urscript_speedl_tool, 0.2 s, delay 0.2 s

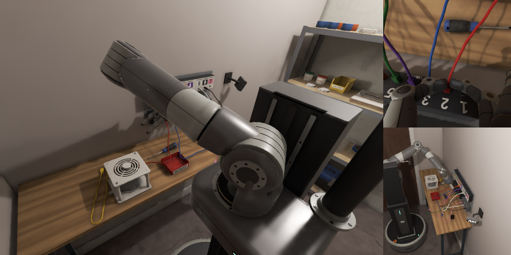R -118 579 938, -18 90 41, -77 13 -63, 4, tips 0 -12 155, 30 126 155, 0 15 161, -30 127 155. Base. Camera 1562, 4 55 84, 100 -7 0

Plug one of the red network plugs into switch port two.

speedl(in_tool([0.022, 0.002, -0.018, 0.00, 0.00, 0.00]), a=5)
rq_move(245)
set_thumb([0.000, 0.000, 0.000])
set_index([0.000, 0.000, 0.000])
set_middle([0.000, 0.000, 0.000])
set_ring([0.000, 0.000, 0.000])
set_base([0.000, 0.000, 0.00])
